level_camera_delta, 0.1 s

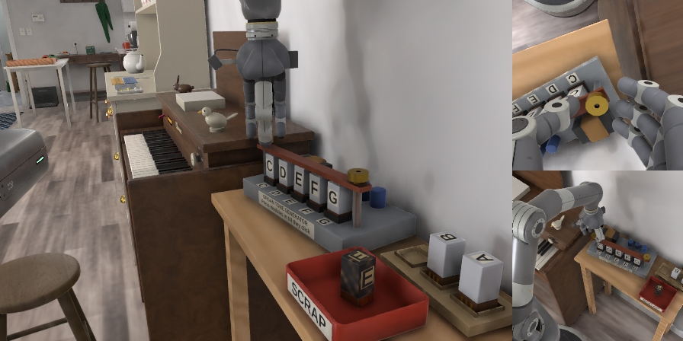R 11 196 830, 0 100 0, 4 0 100, 46, tips 0 -35 176, 30 33 178, 0 34 178, -30 33 178. Camera 1130, -1 32 95, 100 4 0

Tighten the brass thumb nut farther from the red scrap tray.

R500500499500500500492t500507500i500493500m500493500r500493500
